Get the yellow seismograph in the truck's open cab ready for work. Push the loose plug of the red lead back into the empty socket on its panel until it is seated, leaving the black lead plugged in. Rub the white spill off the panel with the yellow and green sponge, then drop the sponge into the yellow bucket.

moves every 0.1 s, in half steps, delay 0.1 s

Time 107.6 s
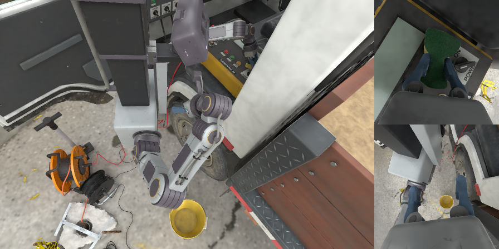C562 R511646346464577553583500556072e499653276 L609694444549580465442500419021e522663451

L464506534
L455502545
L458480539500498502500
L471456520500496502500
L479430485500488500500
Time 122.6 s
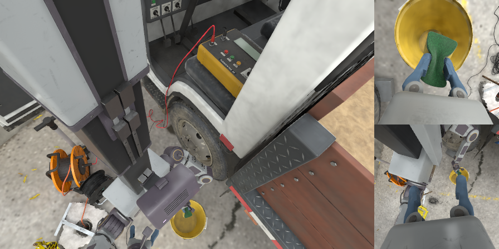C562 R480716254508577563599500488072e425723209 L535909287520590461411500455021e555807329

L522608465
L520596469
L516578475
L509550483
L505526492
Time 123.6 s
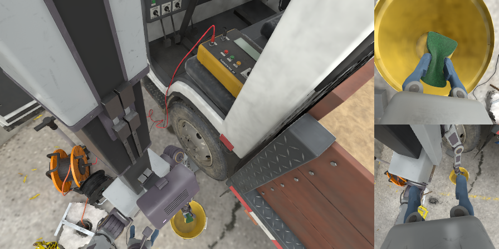C562 R480716254508577564599500488072e425723209 L540930280520590461411500455021e532823323

L500496500500500500540
L500492500500500500540
L500492500500500500540
L500488500500500500537
L500484502
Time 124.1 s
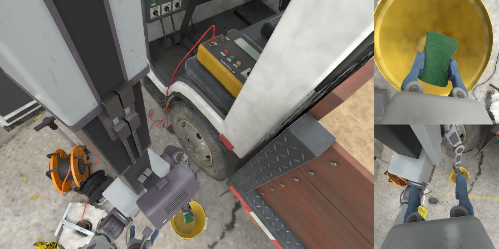C562 R480716254508577564599500488072e425723209 L539929280520590461411500455046e534822323

L495466512
L490446525
L482420537
L477404548
L473394552
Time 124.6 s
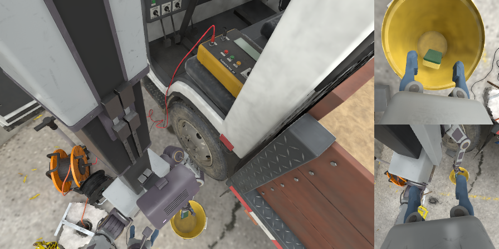C562 R480716254508577564599500488072e425723209 L538920284520590461411500455072e544817325

L473394550e572430531
L475406544e556440524
L480422535
L488450525
hold
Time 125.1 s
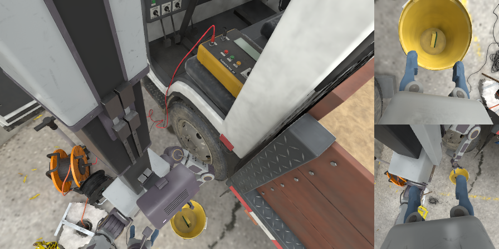C562 R480716254508577564599500488072e425723209 L533902293520590461411500455072e558804331

hold
hold
hold
hold
hold
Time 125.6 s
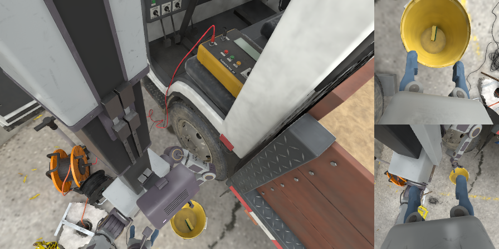C562 R480716254508577564599500488072e425723209 L533900294520590461411500455072e559802332

hold
hold
hold
hold
hold
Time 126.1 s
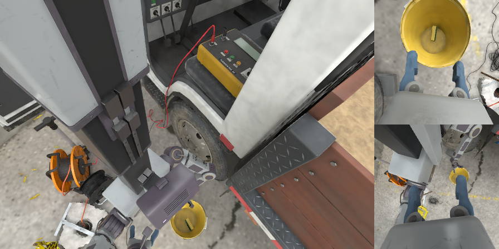C562 R480716254508577564599500488072e425723209 L533900294520590461411500455072e559802332

hold
hold
hold
hold
hold
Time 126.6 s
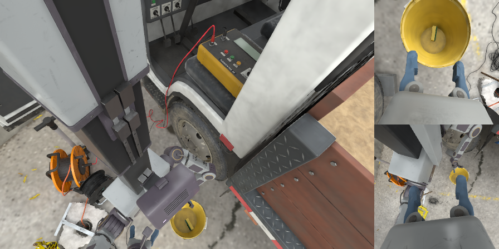C562 R480716254508577564599500488072e425723209 L533900294520590461411500455072e559802332

hold
hold
hold
hold
hold
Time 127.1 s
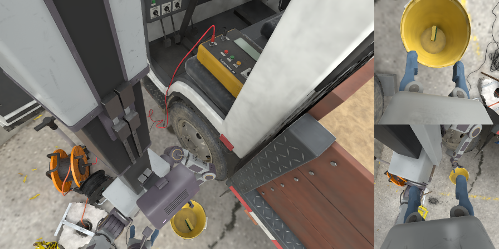C562 R480716254508577564599500488072e425723209 L533900294520590461411500455072e559802332

done
